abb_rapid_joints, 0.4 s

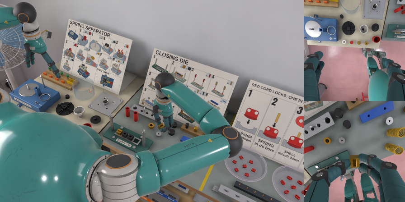R joints 80 58 -62 112 -93 93 2, 427 -161 948, 1 0 -100, -38 -92 0, 15, tips 0 -16 145, 12 17 147, -12 17 147. L joints 95 101 -56 126 -61 100 -38, 309 320 1128, 0 0 -100, 0 -100 0, 126, tips 0 75 145, 12 -74 147, -12 -74 147. Torso joints 476. Base. Camera -233 -458 1794, 63 33 -70, 49 -87 3
T_ROB_R: MoveAbsJ [80.2,58.2,-61.8,111.6,-92.6,93.1,2.0], vmax, fine, tool0;
T_ROB_R: g_MoveTo 15.2;
T_ROB_R: Set_thumb [0.0,-15.7,145.4];
T_ROB_R: Set_index [11.5,16.5,146.7];
T_ROB_R: Set_middle [-11.5,16.6,146.7];
T_ROB_L: MoveAbsJ [95.4,101.3,-56.3,126.2,-60.6,100.4,-37.9], vmax, fine, tool0;
T_ROB_L: g_MoveTo 126.1;
T_ROB_L: Set_thumb [0.0,75.1,145.4];
T_ROB_L: Set_index [11.5,-74.0,146.6];
T_ROB_L: Set_middle [-11.5,-74.0,146.6];
Set_torso [476.1];
Set_base [0.0,0.0,0.0];

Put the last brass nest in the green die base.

T_ROB_R: MoveAbsJ [87.5,53.1,-61.6,113.3,-87.8,96.6,-29.1], vmax, fine, tool0;
T_ROB_R: g_MoveTo 0.6;
T_ROB_R: Set_thumb [0.0,-5.3,141.2];
T_ROB_R: Set_index [11.5,7.7,143.9];
T_ROB_R: Set_middle [-11.5,7.7,143.8];
T_ROB_L: MoveAbsJ [95.7,101.5,-56.0,126.3,-60.4,100.6,-37.8], vmax, fine, tool0;
Set_torso [475.1];
Set_base [-0.1,-0.2,0.0];
